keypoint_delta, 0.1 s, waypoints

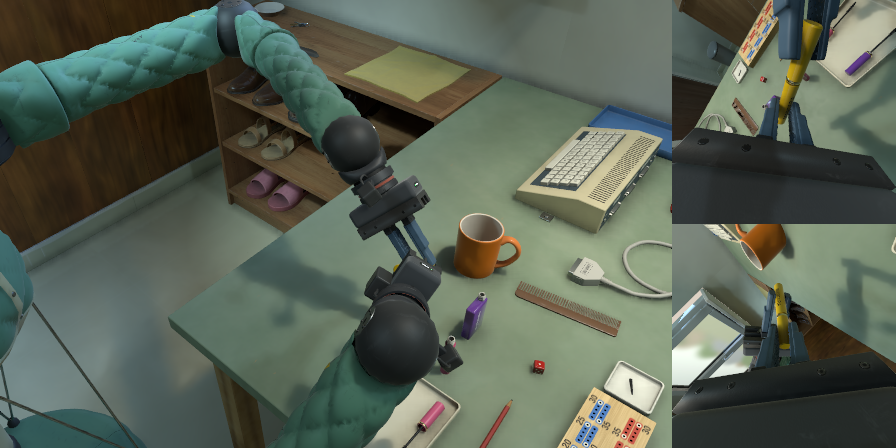R 93 570 563, 15 40 90, -51 82 -28, 15. L 127 608 620, 52 68 -52, -77 64 7, 15. Camera 759, 0 65 76, 100 1 0

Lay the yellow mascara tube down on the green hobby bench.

R507460525466588455511558445 L511491499485507504465529502
